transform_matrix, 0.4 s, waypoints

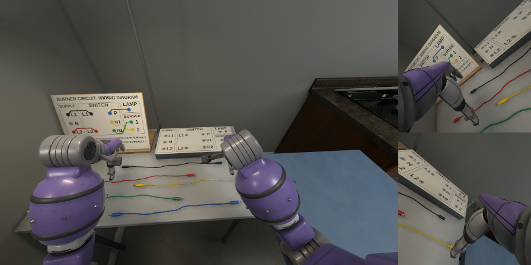R 417 -138 148, 5 -18 -98, 99 -12 7, 72, tips 15 -12 123, 15 106 124, 6 44 74, -10 40 66. L 417 274 149, 0 18 -98, -100 -2 -1, 72, tips 15 12 123, 15 -105 124, 6 -44 74, -10 -40 66. Base. Head -3 44. Camera 118 -4 570, 72 -4 -69, -5 -100 0
right matrix: 0.131 0.990 0.046 0.417 0.976 -0.121 -0.180 -0.138 -0.173 0.069 -0.983 0.148; gripper: 0.072; thumb: 0.015 -0.012 0.123; index: 0.015 0.106 0.124; middle: 0.006 0.044 0.074; ring: -0.010 0.040 0.066
left matrix: 0.021 -1.000 0.002 0.417 -0.984 -0.021 0.176 0.274 -0.176 -0.006 -0.984 0.149; gripper: 0.072; thumb: 0.015 0.012 0.123; index: 0.015 -0.105 0.124; middle: 0.006 -0.044 0.074; ring: -0.010 -0.040 0.066
base: 0.000 0.000 0.000
head: -0.052 0.767

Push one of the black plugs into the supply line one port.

right matrix: 0.051 0.997 0.052 0.422 0.984 -0.041 -0.176 -0.128 -0.174 0.060 -0.983 0.133; gripper: 0.048; thumb: 0.015 0.004 0.124; index: 0.015 0.084 0.116
left matrix: 0.021 -1.000 0.002 0.427 -0.984 -0.021 0.176 0.284 -0.176 -0.006 -0.984 0.134; gripper: 0.048; thumb: 0.015 -0.004 0.124; index: 0.015 -0.084 0.116; middle: 0.006 -0.044 0.075; ring: -0.010 -0.040 0.067
head: -0.051 0.766
